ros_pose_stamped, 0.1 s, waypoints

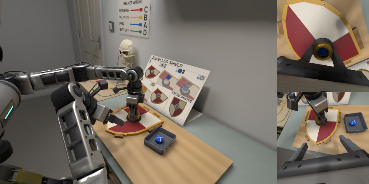R 405 -24 135, 58 40 -72, 57 -82 0, 108. L 546 73 54, 0 0 -100, 55 83 0, 57. Base. Camera 315 -498 471, 36 83 -43, 92 -39 3
right_pose: {position: {x: 0.4053, y: -0.0236, z: 0.1351}, orientation: {x: -0.883, y: -0.278, z: -0.361, w: 0.111}}
right_gripper: {position: 0.1075}
left_pose: {position: {x: 0.5464, y: 0.0732, z: 0.0539}, orientation: {x: -0.288, y: -0.958, z: 0.000, w: 0.000}}
left_gripper: {position: 0.0570}
base: {forward: 0.0000, left: 0.0000, turn_left: 0.000}

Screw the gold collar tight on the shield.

right_pose: {position: {x: 0.4055, y: -0.0236, z: 0.1349}, orientation: {x: -0.885, y: -0.278, z: -0.358, w: 0.108}}
left_pose: {position: {x: 0.5471, y: 0.0726, z: 0.0544}, orientation: {x: -0.275, y: -0.961, z: 0.000, w: 0.000}}
left_gripper: {position: 0.0700}
base: {forward: -0.0001, left: -0.0001, turn_left: 0.000}
